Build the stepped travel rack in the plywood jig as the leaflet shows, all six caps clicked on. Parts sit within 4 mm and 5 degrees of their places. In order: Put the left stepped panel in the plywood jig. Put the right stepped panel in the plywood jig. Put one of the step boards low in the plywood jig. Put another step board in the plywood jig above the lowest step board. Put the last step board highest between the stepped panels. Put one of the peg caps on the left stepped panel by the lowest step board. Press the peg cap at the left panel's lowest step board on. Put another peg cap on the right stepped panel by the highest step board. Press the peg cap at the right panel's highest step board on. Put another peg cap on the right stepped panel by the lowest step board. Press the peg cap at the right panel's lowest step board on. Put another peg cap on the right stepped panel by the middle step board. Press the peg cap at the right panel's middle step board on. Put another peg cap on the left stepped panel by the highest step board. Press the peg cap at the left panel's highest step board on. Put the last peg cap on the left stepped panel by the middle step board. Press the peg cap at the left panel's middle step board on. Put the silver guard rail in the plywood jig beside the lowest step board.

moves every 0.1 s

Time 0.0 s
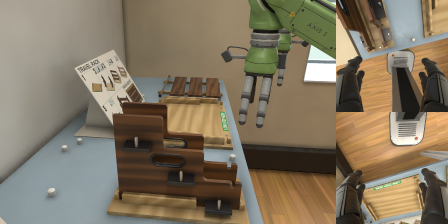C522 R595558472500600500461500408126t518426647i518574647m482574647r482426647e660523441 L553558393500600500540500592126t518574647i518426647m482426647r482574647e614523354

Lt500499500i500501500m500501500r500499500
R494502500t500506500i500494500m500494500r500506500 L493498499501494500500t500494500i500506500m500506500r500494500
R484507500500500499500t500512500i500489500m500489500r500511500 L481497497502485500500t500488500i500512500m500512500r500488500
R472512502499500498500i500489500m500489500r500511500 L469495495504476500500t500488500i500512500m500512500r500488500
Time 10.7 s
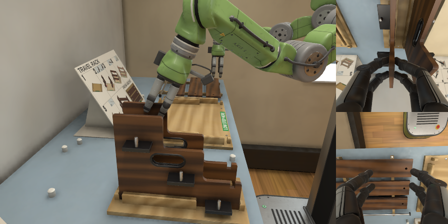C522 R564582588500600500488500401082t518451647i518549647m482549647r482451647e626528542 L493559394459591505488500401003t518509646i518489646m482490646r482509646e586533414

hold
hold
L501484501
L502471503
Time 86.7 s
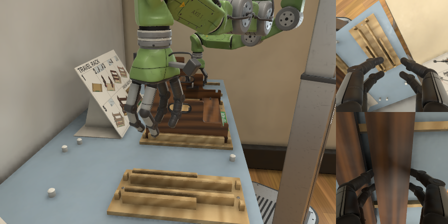C522 R540602617500600501599500489071t518456646i518544647m482544647r482456647e605532573 L495554364500600500439500421036t518526646i518474647m482474647r482526647e541505425

R507456491
R510452487
R512449484
R512449483
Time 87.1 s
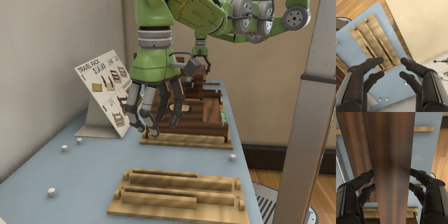C522 R544584613499600501599501489071t518456646i518544646m482544647r482456647e609529570 L495554364500600500439500421036t518526646i518474647m482474647r482526647e541505425

R511451480
R507461470
R502473458
R498486450e509492482 Le500501500
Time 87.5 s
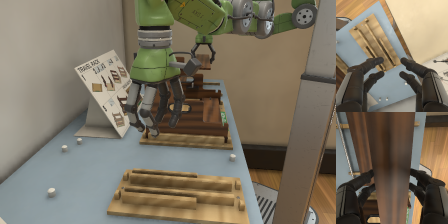C522 R546568600499600501599501489071t518456646i518544646m482544647r482456647e613523564 L495554364500600500439500421036t518526646i518474647m482474647r482526647e541505425

R496494447
R495499445
R495500445
R495500446
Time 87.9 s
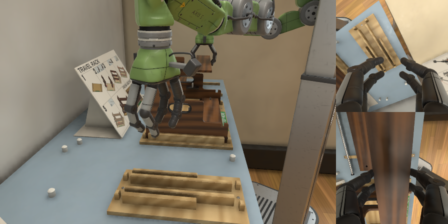C522 R544567578500600501599500489071t518456646i518543647m482543647r482456647e616523557 L495554364500600500439500421036t518526646i518474647m482474647r482526647e541505425

R494499446
R494499446
R494499445
R495499446
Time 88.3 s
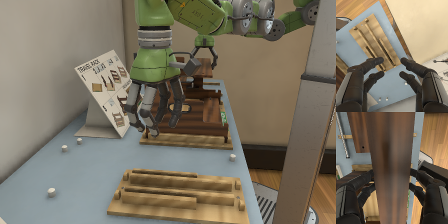C522 R541567555500600501599500489071t518456646i518544646m482543647r482456647e616525553 L495554364500600500439500421036t518526646i518474647m482474647r482526647e541505425

R495499447
R494499451
R494499455
R493499461
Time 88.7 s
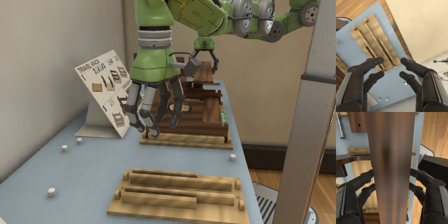C522 R539567534500600501599500489071t518456646i518544646m482543647r482456647e612525548 L495554364500600500439500421036t518526646i518474647m482474647r482526647e541505425

R491500466
R490500469498500500500
R489500469
R487500470498500501500
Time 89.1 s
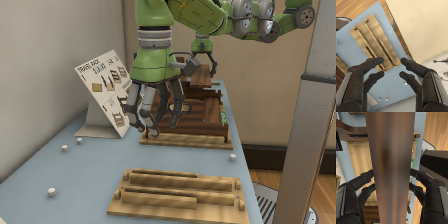C522 R535568520501600500599499489071t518456646i518543646m482543647r482456647e605525543 L495554364500600500439500421036t518526646i518474647m482474647r482526647e541505425

R486500470498499501500
R485500470498499501500
R485500472498500501500
R487500474
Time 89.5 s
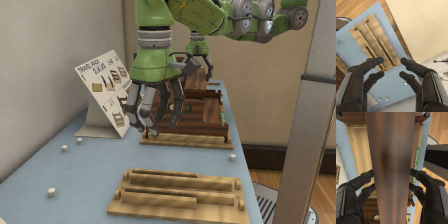C522 R528568507501600498599499489071t518456646i518544647m482543647r482456647e597525537 L495554364500600500439500421036t518526646i518474647m482474647r482526647e541505425

R489499477498500501500
R494499486
hold
hold
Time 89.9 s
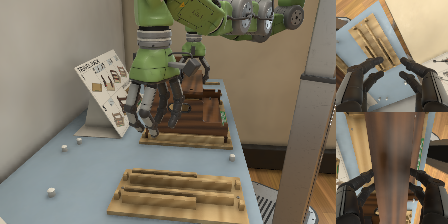C522 R525569500500600497599499489071t518456646i518544646m482543647r482456647e593524534 L495554364500600500439500421036t518526646i518474647m482474647r482526647e541505425

hold
hold
R500505500500500501500e498508499
R499510500e499510499
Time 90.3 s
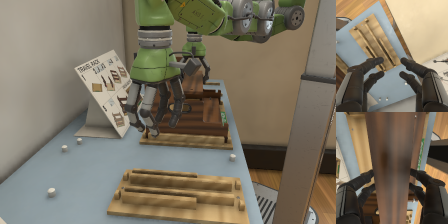C522 R525569501500600497599500489071t518456646i518543646m482543647r482456647e594525534 L495554364500600500439500421036t518526646i518474647m482474647r482526647e541506425

R500510502
R500505505
R501506505502500500500
R501507502503500500500
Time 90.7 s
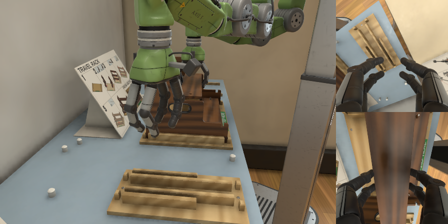C522 R524573502500600498599500489071t518456646i518544646m482543647r482456647e594528534 L495554364500600500439500421036t518526646i518474647m482474647r482526647e541506425

R500509500503500500500
R500510499
R501507499
R501501500500500501500
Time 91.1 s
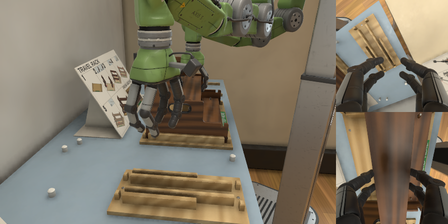C522 R524577502500600501599500489071t518456646i518544646m482543647r482456647e593529533 L495554364500600500439500421036t518526646i518474647m482474647r482526647e541506425

hold
hold
R502505500
R502511500
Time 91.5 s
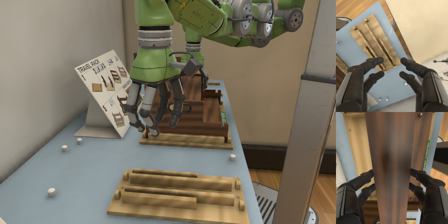C522 R524578502499600501599501489071t518456646i518543646m482543647r482456647e594529533 L495554364500600500439500421036t518526646i518474647m482474647r482526647e541506425

R501511500
R501508500
R501507500
R501508500
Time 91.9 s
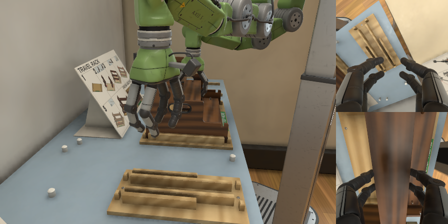C522 R524583502500600501599501489071t518456646i518544646m482543647r482456647e594531533 L495554364500600500439500421036t518526646i518474647m482474647r482526647e541506425

R501509500
R502510501
R502507501
hold
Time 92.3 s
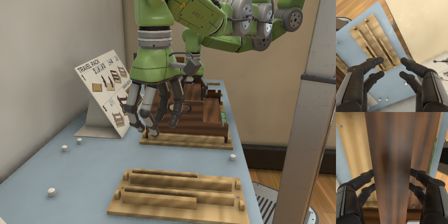C522 R524587501499600501599501489071t518456646i518544646m482544647r482456647e594532533 L495554364500600500439500421036t518526646i518474647m482474647r482526647e541506425

hold
Rt500521497i500468494m500468494r500533494
Rt500507499i500489499m500489499r500511499
R501500500t500499500i500501500m500501500r500499500
Rt500499500i500501500m500501500r500499500
Rt500498500i500501500m500501500r500499500
Rt500498500i500502500m500502500r500498500
Rt500497500i500503500m500503500r500497500
Ri500503500m500503500r500497500
Rr500498500
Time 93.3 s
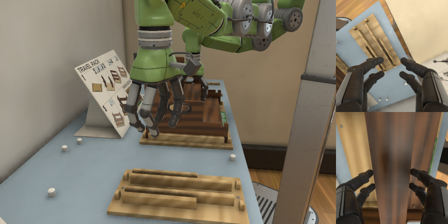C522 R524587501499600501599501489082t518451646i518548646m482548647r482451647e594532533 L495554364500600500439500421036t518526646i518474647m482474647r482526647e541506425

Rm500501500
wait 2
R501485502
R501471506
R499463516500500501500
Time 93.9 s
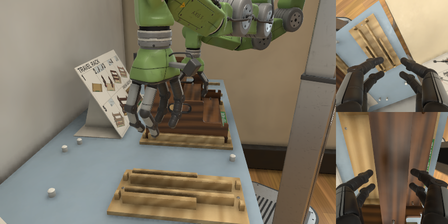C522 R524581502499600500599501489082t518451646i518549646m482549647r482451647e594531534 L495554364500600500439500421036t518526646i518474647m482474647r482526647e541506425

R498464528500500502500
R497464537500500502500
R497464541500500502500
R497464543500499503500
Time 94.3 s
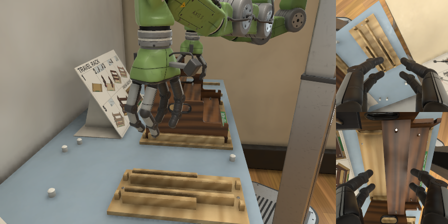C522 R522566516495600500599505489082t518451646i518549646m482549647r482451647e595526539 L495554364500600500439500421036t518526646i518474647m482474647r482526647e541506425

R497465543500499503500
R497465545501500503500
R497467546501500503500
R498471548501500503500
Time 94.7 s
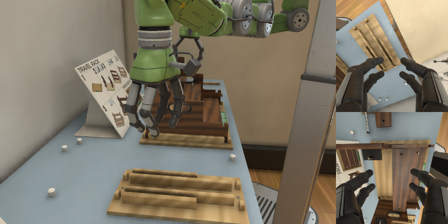C522 R520552534490600499599510490082t518451646i518549646m482549647r482451647e597519546 L495554364500600500439500421036t518526646i518474647m482474647r482526647e540506425

R499477550501500503500
R500491552502500503500e507490517 Le499501499
R501504553502500503500
R502516551
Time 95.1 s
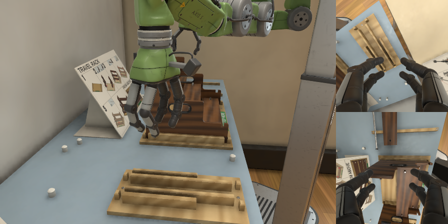C522 R519548556486599500598514490082t518451646i518549646m482549647r482451647e599516554 L495554364500600500439500421036t518526646i518474647m482474647r482526647e540506425

R501524549501500500500
R500527548501500498500
R499528547
R499529546500500498500
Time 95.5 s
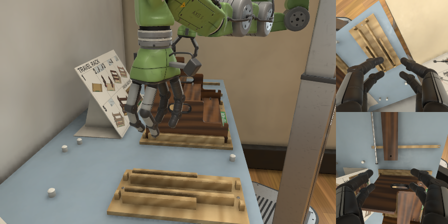C522 R518559576488599501599512490082t518451646i518549646m482549647r482451647e598520560 L495554364500600500439500421036t518526646i518474647m482474647r482526647e540507425

R499530546500500497500
R499530546500500497500
R498530545501500497500
R498530545501500497500
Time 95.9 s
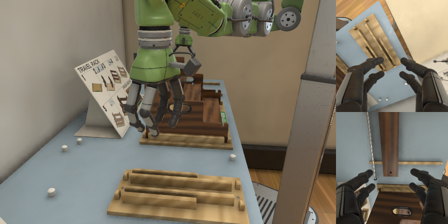C522 R517572595493600500599507490082t518451646i518549646m482549647r482451647e593522569 L495554364500600500439500421036t518526646i518474647m482474647r482526647e540507425

R498530545500500497500
R498530545500500498500
R498530543501500498500
R499530536501500498500
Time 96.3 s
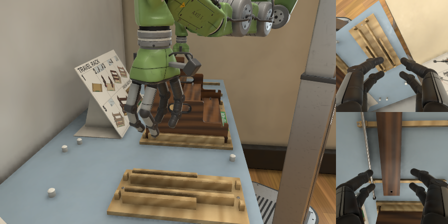C522 R516585614499600499600501491082t518451646i518549646m482549647r482451647e585521579 L495554364500600500439500421036t518526646i518474647m482474647r482526647e540507425

R500529527501500499500
R500528515
R500526506
R501516501
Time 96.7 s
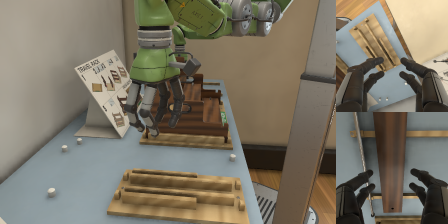C522 R515597622500600499600500491082t518451646i518549646m482549647r482451647e581520584 L495554364500600500439500421036t518526646i518474647m482474647r482526647e540507425

hold
hold
R501499500500500500500
hold
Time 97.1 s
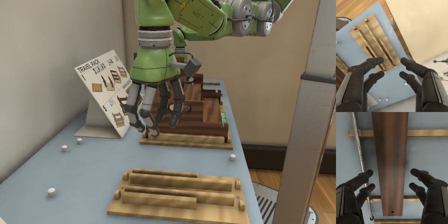C522 R515599622500600500600500491082t518451646i518549646m482549647r482451647e581521584 L495554364500600500439500421036t518526646i518474647m482474647r482526647e540507425

hold
R501511499
R501521499
R501524499
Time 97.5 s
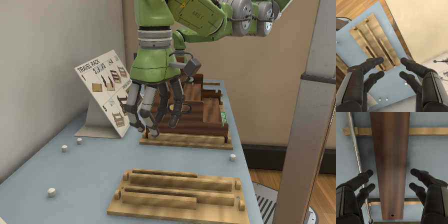C522 R515603622500600500600500491082t518451646i518549646m482549647r482451647e580521585 L495554364500600500439500421036t518526646i518474647m482474647r482526647e540507425

R501521500
R502513500
hold
hold
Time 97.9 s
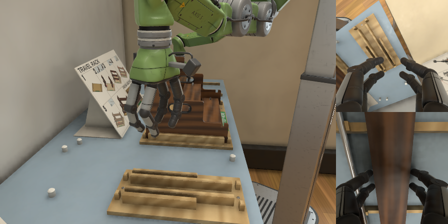C522 R515609622500600500600500491082t518451646i518549646m482549647r482451647e578521585 L495554364500600500439500421036t518526646i518474647m482474647r482526647e540507425

hold
hold
R501500500
Rt500506500i500495500m500495500r500505500
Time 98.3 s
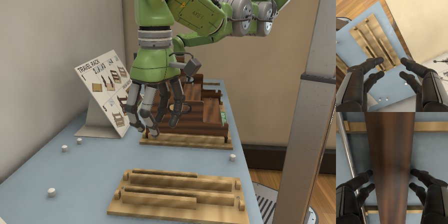C522 R515609622500600500600500491082t518451646i518549646m482549647r482451647e579521585 L495554364500600500439500421036t518526646i518474647m482474647r482526647e540507425

hold
Rt500505500i500495500m500495500r500505500
Rt500498500i500499500m500499500r500501500
Rt500511499i500480498m500480498r500519498
Rt500526496i500461492m500461492r500538492
Rt500537491i500448483m500448483r500552483
